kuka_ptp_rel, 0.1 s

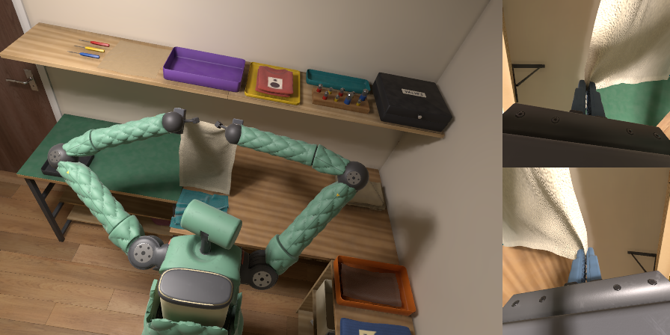R joints 152 34 -109 120 88 -75 -4, 634 -38 507, 81 -1 -59, 59 -1 81, 4. L joints 123 56 -76 125 79 -93 -23, 637 224 507, 80 -1 -60, -60 0 -80, 4. Torso joints 479. Base. Camera -565 -65 1547, 68 -4 -73, 9 -99 15

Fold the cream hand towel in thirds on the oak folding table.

R: PTP_REL {A1 0.04, A2 0.10, A3 0.08, A4 -0.07, A5 0.10, A6 -0.08, A7 -0.18}
R: GRIP(1.5)
L: PTP_REL {A1 0.09, A2 -0.14, A3 0.05, A4 -0.12, A5 0.09, A6 -0.10, A7 0.00}
L: GRIP(2.8)
